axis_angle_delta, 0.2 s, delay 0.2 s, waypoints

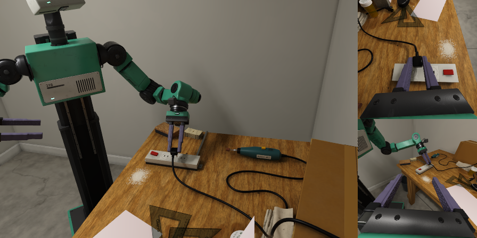R 392 -144 243, -1 95 -31, 100 1 -3, 80. L 492 254 79, 56 -46 -69, -64 -77 -1, 25. Camera 1202 -70 602, -80 39 -46, 47 88 -6

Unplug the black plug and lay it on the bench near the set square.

right position: 0.0 0.0 0.0
left position: 4.4 1.9 0.0; rotation: -0.19 -0.35 0.92 9.6; gripper: 1.5
